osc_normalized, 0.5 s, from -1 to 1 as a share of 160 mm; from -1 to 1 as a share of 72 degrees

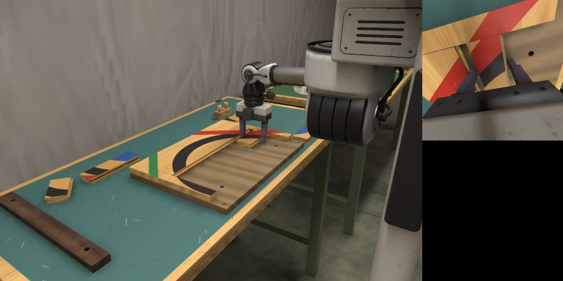R 630 -397 33, 0 0 -100, -100 0 0, 69. Base. Camera 92 566 488, 55 -74 -39, -81 -59 -3

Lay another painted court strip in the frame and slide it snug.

[-0.019, -0.008, 0.057, 0.001, -0.158, 0.001, -0.25, 0.000, 0.000, 0.000]
